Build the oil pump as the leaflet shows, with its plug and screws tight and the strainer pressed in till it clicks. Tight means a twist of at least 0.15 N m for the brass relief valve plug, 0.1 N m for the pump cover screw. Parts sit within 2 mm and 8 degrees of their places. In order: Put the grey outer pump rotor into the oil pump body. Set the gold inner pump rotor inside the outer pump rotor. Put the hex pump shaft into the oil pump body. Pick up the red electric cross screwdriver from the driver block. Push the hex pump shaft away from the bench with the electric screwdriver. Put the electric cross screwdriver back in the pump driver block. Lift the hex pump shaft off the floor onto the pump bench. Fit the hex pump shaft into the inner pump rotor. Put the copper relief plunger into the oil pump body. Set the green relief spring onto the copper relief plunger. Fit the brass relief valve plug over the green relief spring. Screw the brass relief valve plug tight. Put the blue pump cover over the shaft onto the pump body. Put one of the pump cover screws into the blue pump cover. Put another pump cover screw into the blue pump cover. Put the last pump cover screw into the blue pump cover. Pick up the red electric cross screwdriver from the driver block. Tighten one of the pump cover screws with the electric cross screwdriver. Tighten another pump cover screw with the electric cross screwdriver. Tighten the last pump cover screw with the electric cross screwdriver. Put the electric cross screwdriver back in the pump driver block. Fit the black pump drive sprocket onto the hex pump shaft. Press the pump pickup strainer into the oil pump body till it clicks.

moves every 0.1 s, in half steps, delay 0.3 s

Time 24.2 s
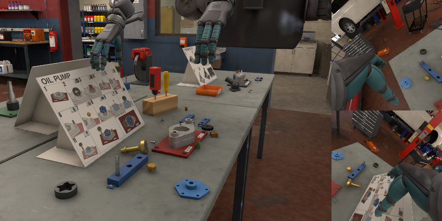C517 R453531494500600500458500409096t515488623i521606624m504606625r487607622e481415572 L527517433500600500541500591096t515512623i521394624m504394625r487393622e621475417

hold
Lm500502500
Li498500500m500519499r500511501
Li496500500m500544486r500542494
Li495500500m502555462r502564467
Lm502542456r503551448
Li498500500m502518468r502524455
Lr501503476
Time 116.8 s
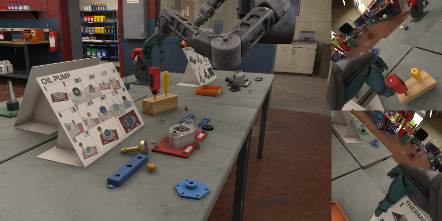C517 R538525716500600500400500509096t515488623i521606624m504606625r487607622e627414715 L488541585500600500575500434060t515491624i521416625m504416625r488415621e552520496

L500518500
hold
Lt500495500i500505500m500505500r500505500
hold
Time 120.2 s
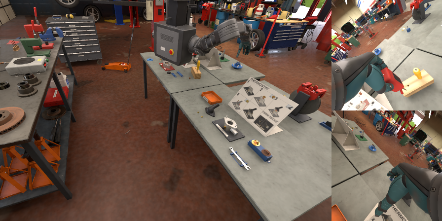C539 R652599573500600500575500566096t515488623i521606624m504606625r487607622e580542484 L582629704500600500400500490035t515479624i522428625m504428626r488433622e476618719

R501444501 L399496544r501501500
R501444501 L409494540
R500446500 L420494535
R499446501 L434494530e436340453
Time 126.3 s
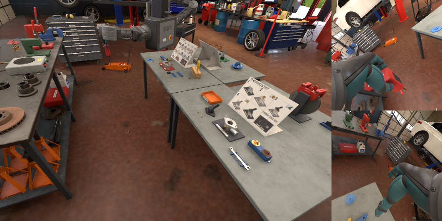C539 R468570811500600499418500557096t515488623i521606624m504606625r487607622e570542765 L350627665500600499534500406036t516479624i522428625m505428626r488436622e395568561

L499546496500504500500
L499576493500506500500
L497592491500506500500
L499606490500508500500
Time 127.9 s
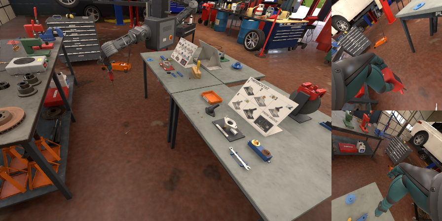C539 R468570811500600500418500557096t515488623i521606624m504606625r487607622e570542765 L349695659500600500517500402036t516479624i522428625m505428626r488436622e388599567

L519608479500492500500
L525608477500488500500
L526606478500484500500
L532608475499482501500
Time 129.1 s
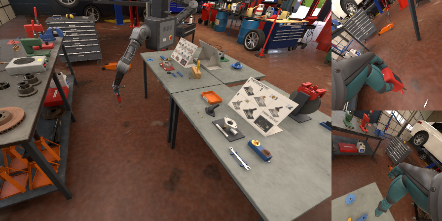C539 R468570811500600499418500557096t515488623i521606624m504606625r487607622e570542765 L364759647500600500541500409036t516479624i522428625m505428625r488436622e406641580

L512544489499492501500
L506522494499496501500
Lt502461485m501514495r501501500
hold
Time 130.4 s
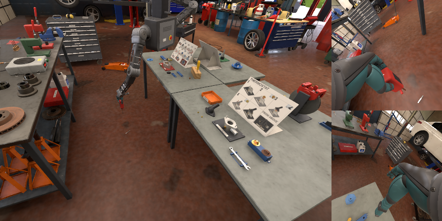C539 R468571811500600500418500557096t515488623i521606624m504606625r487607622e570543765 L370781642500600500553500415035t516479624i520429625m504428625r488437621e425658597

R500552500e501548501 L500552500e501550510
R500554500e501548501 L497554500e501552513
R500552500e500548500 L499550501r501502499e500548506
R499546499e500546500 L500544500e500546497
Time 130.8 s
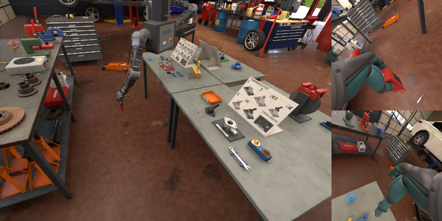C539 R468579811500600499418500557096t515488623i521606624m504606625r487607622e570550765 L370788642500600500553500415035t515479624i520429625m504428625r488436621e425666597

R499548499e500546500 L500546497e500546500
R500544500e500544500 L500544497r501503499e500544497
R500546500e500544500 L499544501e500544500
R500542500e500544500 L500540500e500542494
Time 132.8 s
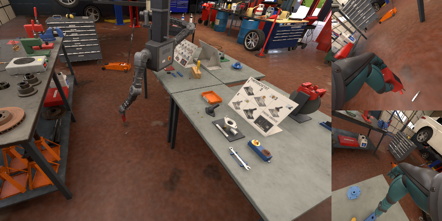C539 R468625811500600499418500557096t515488623i521606624m504606625r487607622e571596765 L370835642500600500553500415035t515479624i520429625m504428625r488436621e425712599

R500546500e500546500 L500544500e500546497
R500544500e499544501 L500542500e500544497
R500538500e499542501 L500538500e500540492
R499530501e497540500 L499528501e498534477
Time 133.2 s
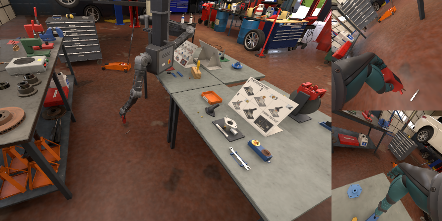C539 R468633811500600499418500557096t515488623i521606624m504606625r487607622e571605765 L370843642500600500553500415035t515479624i520429625m504428625r488436621e425721599

R497522500e497528500 L499520499e499524484
R499512499e500514500 L499510499e499514493
Le500504503
hold
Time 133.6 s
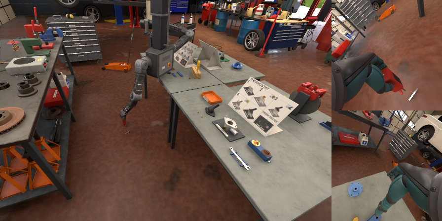C539 R468642811500600499418500557096t515488623i521606624m504606625r487607622e570614765 L370852642500600500553500415035t515479624i520429625m504428625r488436621e425730597

hold
hold
hold
L499508499
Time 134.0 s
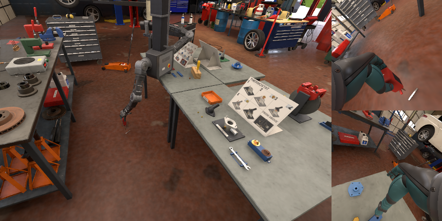C539 R468644811500600499418500557096t515488623i521606624m504606625r487607622e570616765 L370853642500600500553500415035t515479624i520429625m504428625r488436621e425731597

L499516499
L499520501
L500520503
L500512500
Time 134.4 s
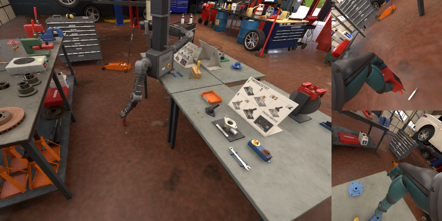C539 R468644810500600499418500557096t515488623i521606624m504606625r487607622e570616765 L370854642500600500553500415035t515479624i520429625m504428625r488436621e425732597

R500500500
L500500497t501461485r501502500
hold
hold
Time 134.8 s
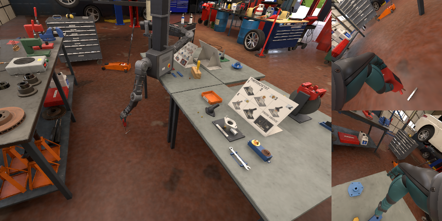C539 R468644811500600500418500557096t515488623i521606624m504606625r487607622e570616765 L370858642500600500553500415035t515479624i520429625m504428625r488436621e425734604

L499500501
L499502501r501501500
L500506500
L499506501
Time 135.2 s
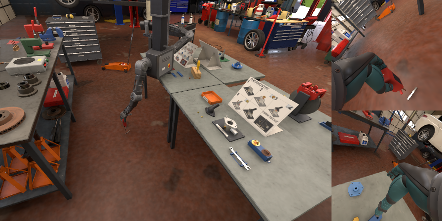C539 R468644811500600499418500557096t515488623i521606624m504606625r487607622e570616765 L370858642500600500553500415035t514479624i521429625m504428625r488436621e425734604

L497506500
L497506500
L500506497
L500506500
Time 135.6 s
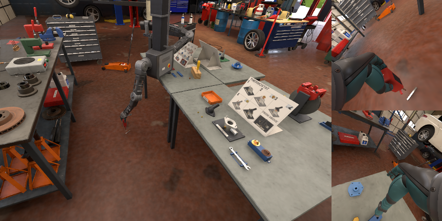C539 R468644811500600499418500557096t515488623i521606624m504606625r487607622e570616765 L370859642500600500553500415035t514479624i521429625m504428625r488435622e424734606

L500506500
L497506500t504461485
L499506499
L499506499
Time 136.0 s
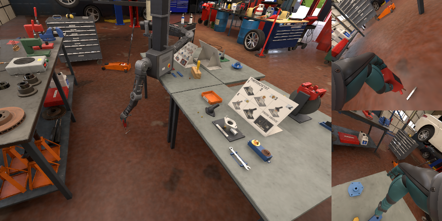C539 R468644811500600499418500557096t515488623i521606624m504606625r487607622e570616765 L370861642500600500553500415035t514479624i521429625m504428625r488435622e423735609

L500508500
L500508500
L497506500
L499506499
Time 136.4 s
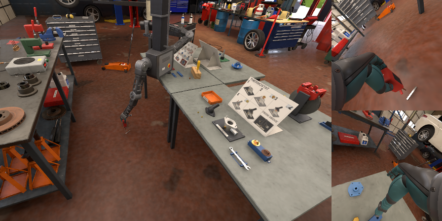C539 R468644811500600499418500557096t515488623i521606624m504606625r487607622e570616765 L370862642500600500553500415035t514479624i521429625m504428625r488435622e422735612

L499506499
L501498499
hold
L506498500
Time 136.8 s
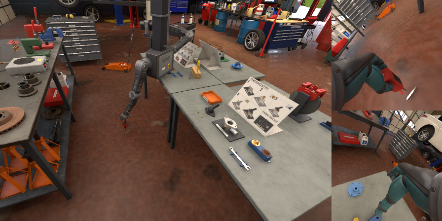C539 R468644811500600499418500557096t515488623i521606624m504606625r487607622e570616765 L370863642500600500553500415035t514479624i521429625m504428625r488435621e419735615

hold
hold
hold
L500498500
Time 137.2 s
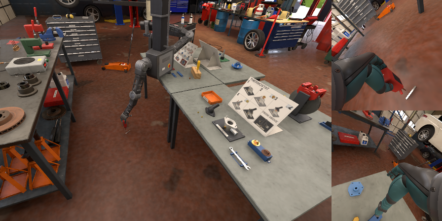C539 R468644811500600499418500557096t515488623i521606624m504606625r487607622e570616765 L371863642500600500553500415036t515479624i521429625m504428625r488435621e420735614

L503496500
L500496500
hold
hold
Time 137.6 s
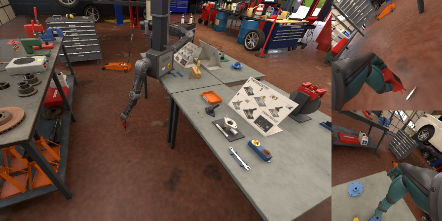C539 R468644811500600499418500557096t515488623i521606624m504606625r487607622e570616765 L370863642500600500553500415036t515479624i521429625m504428625r488435621e420735614

hold
hold
hold
hold
L497500497
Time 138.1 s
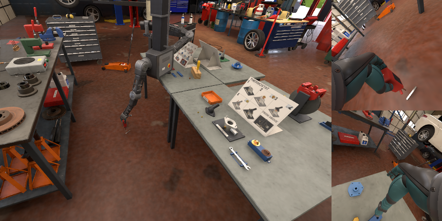C539 R468644811500600499418500557096t515488623i521606624m504606625r487607622e570616765 L370863642500600500553500415036t515479624i521429625m504428625r488435621e421735613

hold
hold
hold
L506498500
L511498500
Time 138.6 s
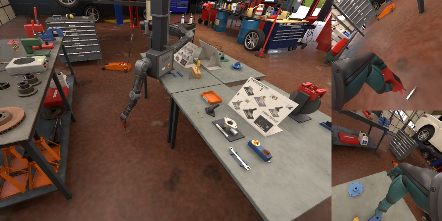C539 R468644811500600499418500557096t515488623i521606624m504606625r487607622e570616765 L370863642500600500553500415036t515479624i521429625m504428625r488435621e420735614

L518500502
L521500502
L521500499
L518498496
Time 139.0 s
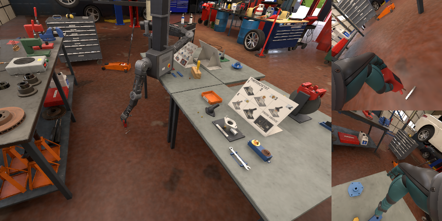C539 R468644811500600499418500557096t515488623i521606624m504606625r487607622e570616765 L372863642500600500553500415036t515479624i521429625m504428625r488435621e422735613

L516498490
L517498486
L525498479t505461485r500501500
L532498475
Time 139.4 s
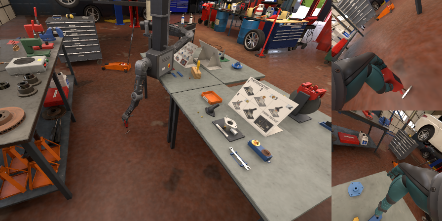C539 R468644811500600499418500557096t515488623i521606624m504606625r487607622e570616765 L376863642500600500553500415036t515479624i521429625m504428625r488435621e426736610

L535500470
L535500470t503461485r500499500
L535500472
L535498472
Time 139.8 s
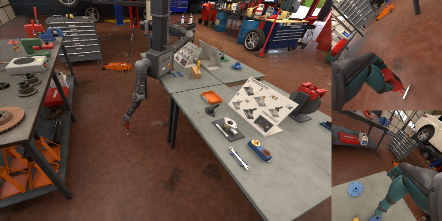C539 R468644811500600499418500557096t515488623i521606624m504606625r487607622e570616765 L380862638500600500553500415036t516479624i520428625m504428625r488436621e430735606

L537500470r501501500
L536500471
L533500474
L529498478
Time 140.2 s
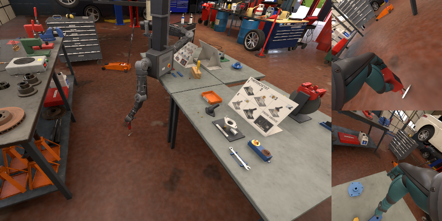C539 R468644811500600499418500557096t515488623i521606624m504606625r487607622e570616765 L388862632500600500553500415036t515479624i520428625m504428625r487436621e436735603

L520498483
L514498486r500499500
hold
L503500497
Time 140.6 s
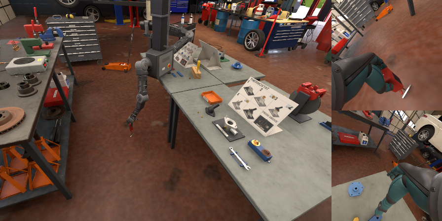C539 R468644811500600499418500557096t515488623i521606624m504606625r487607622e570616765 L395863627500600500553500415036t515479624i520429625m504428625r488436621e441734600

L500500500r501501500
hold
hold
L498498504e494498494
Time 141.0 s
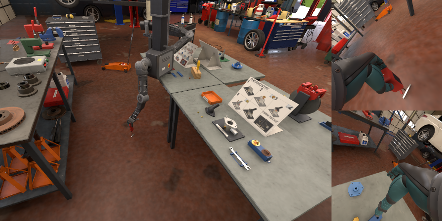C539 R468644811500600499418500557096t515488623i521606624m504606625r487607622e570616765 L396863625500600500553500415036t515479624i520428625m504428625r487436621e443734599

L498498507e496498496
L501498504e500500497
L509498497e509500497
L520498486e514498492
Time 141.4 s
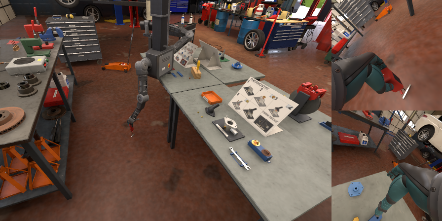C539 R468644811500600499418500557096t515488623i521606624m504606625r487607622e570616765 L396863626500600500553500415036t515479624i520428625m504428625r488436621e443734599

L529498478e520498489
L537500473e523496489
L539498471e526494489
L543498470e527496488
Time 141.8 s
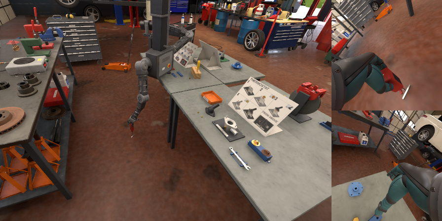C539 R468644811500600500418500557096t515488623i521606624m504606625r487607622e570616765 L398863625500600500553500415036t515479624i520428625m504428625r488436621e444733599

L543498470e527494491
L545500468e526496492
L543500467e521494493
L542500468e520494492
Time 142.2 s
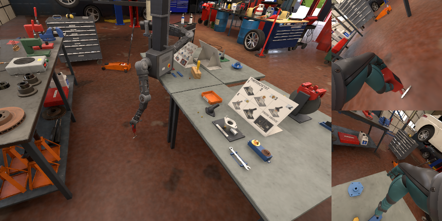C539 R468644811500600499418500557096t515488623i521606624m504606625r487607622e570616765 L405862620500600500553500415036t515479624i520428625m504428625r488436621e449732597

L542498468
L542498468
L545498468
L545500468
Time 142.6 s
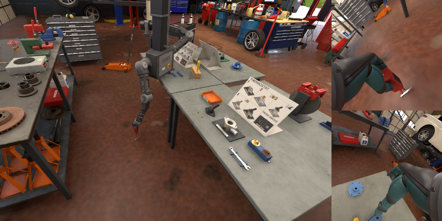C539 R468644811500600499418500557096t515488623i521606624m504606625r487607622e570616765 L415863613500600500553500415036t515479624i520429625m504428625r488436621e453731596

L542500468
L536500471
L532498475
L523498484
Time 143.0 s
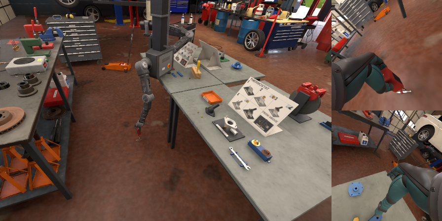C539 R468644811500600499418500557096t515488623i521606624m504606625r487607622e570616765 L424863607500600500553500415036t515479624i520428625m504428625r488436621e457730595

L516498488t502461485i500525491r501500500
hold
hold
hold
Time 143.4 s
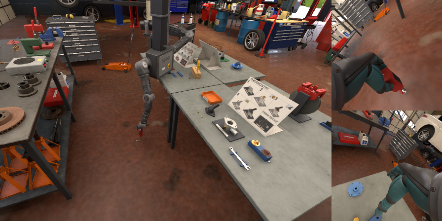C539 R468644811500600499418500557096t515488623i521606624m504606625r487607622e570616765 L429862602500600500553500415036t515479624i520429625m504428625r488436621e459729595

hold
Lr500502499
L501496501
L500488506
L494484514499500499500
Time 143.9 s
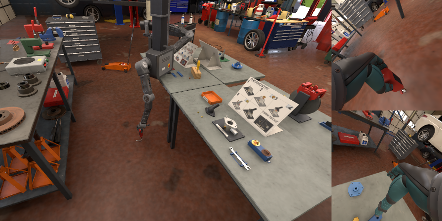C539 R468644811500600499418500557096t515488623i521606624m504606625r487607622e570616765 L430862602500600500553500415035t514479624i522429625m504428625r488435622e459729595

L481484521494500497500
L464490529492500497500
L448494533489500494500t505461485r501503499e482494473
L441498537487500493500e462498469
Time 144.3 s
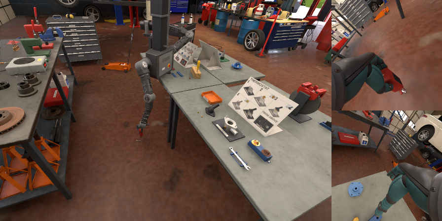C539 R468644811500600499418500557096t515488623i521606624m504606625r487607622e570616765 L430861603500600500553499415035t514479624i522429625m504428625r488436621e462728593

L438500534486502491500e444496468
L441500534487500493500e433498470
L448500530490500493500e423496471
L458498526492500494500e426496474
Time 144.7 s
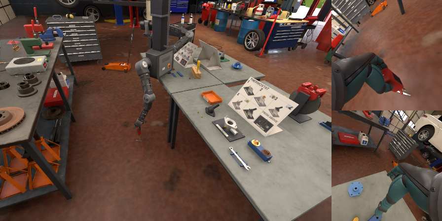C539 R468644811500600500418500557096t515488623i521606624m504606625r487607622e570616765 L421860609505600492553491415035t515479624i522429625m504428625r488436621e459726589

L470498518493500496500e433494482
L481498509e452494488
L493498501499500499500e476496492
Le494500497
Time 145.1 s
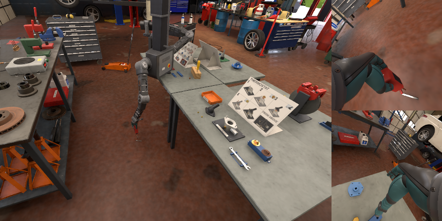C539 R468644811500600500418500557096t515488623i521606624m504606625r487607622e570616765 L411860615510598484552482416035t515479624i522429625m504428625r488436621e445726584

hold
hold
hold
hold
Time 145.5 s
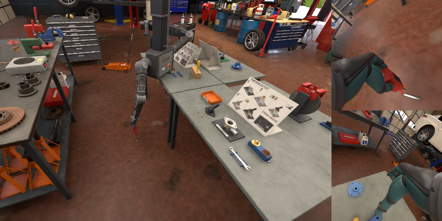C539 R468644811500600499418500557096t515488623i521606624m504606625r487607622e570616765 L409860616511598482551480417035t515479624i522429625m504428625r488436621e439725582

hold
L500500503 B499501501
L496500507 B498501501
L493498510 B497502502
L493498510 B496503503
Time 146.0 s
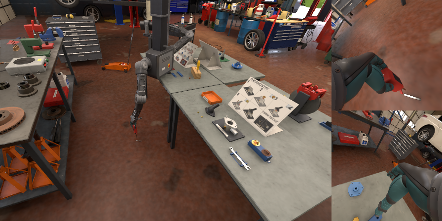C539 R468644811500600499418500557096t515488623i521606624m504606625r487607622e570616765 L409860616511598483551480417035t515479624i522429625m504428625r488436621e439725582

L493498515499502499500 B495504504
L490498515 B493504504
L488498520500502500500 B492505505
L490500524500502500500 B492506506
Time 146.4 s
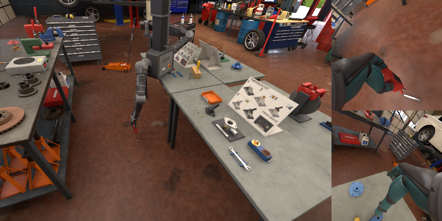C539 R468644809500600500417500556096t515488623i521606624m504606625r487607622e570616764 L409860617511598483552480417035t515479624i522429625m504428625r488436621e438725581

L491500528500504500500r500501500 B491507506
L481498529 B490507506
L482498534 B489507507
L485498534500502500500 B489508508
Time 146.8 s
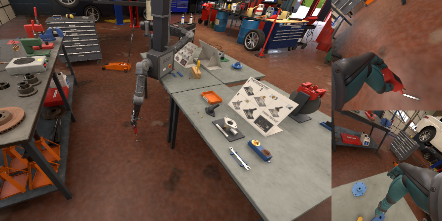C539 R467644805500600499417500555096t515488623i521606624m504606625r487607622e570616762 L409861616511598482551479417035t515479624i522429625m504428625r488436621e434725578

L485498536500504500500 B488509508
L482498536500504500500 B487509509
L479498536500504500500 B487510509
L485500539 B487511510
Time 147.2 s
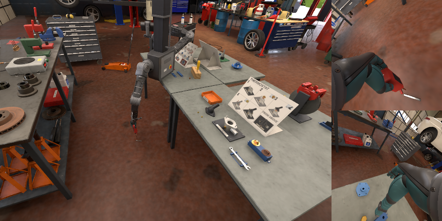C539 R467644800500600500416500554096t515488623i521606624m504606625r487607622e571616759 L409860617511598482552479417035t515479624i522429625m504428625r488436621e428724574

L481498543500504500500 B486511509
L479498545500504500500 B485510510
L483500546500504500500 B486511510
L483500546500504500500 B486512510
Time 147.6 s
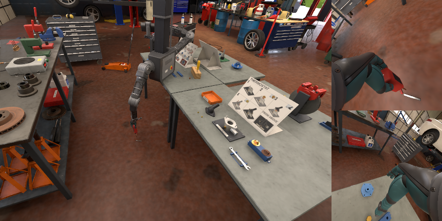C539 R465644793500600500414500551096t515488623i521606624m504606625r487607622e570616755 L409860616511598482552479417035t515479624i522429625m504428625r488436621e425725571

L478498546500504500500 B486512510
L476496545500504500500 B485511510
L483498546499504499500 B486511510
L486500549500504500500 B486512510
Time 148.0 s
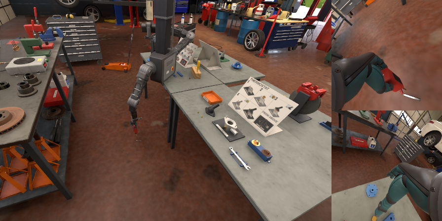C539 R464644786500600500413500549096t515488623i521606624m504606625r487607622e570616750 L409860617511598483552480417035t515479624i522429625m504428625r488436621e423726569

L482500548500504500500 B487512510
L479498542500504500500 B487511510
L484498541500504500500 B487511509
L486498544500504500500 B488511509
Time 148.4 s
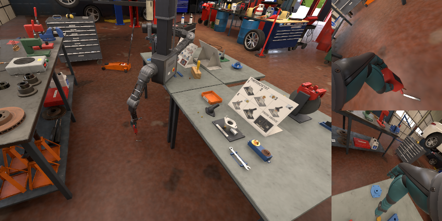C539 R464644779500600500412500547096t515488623i521606624m504606625r487607622e571616746 L409860617511598482552479417035t515479624i522429625m504428625r488436621e422726568

L489498541 B488511509
L484498538500504500500 B489510508
L485498536 B490510508
L489498535500504500500 B491509507
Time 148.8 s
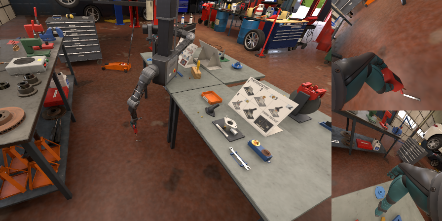C539 R463644771500600500410500544096t515488623i521606624m504606625r487607622e570616741 L409860617511598482551479417035t515479624i522429625m504428625r488436621e423727567

L488498531 B491508507
L489498529 B492507506
L492500527500502500500 B493507506
L492498524 B494506505
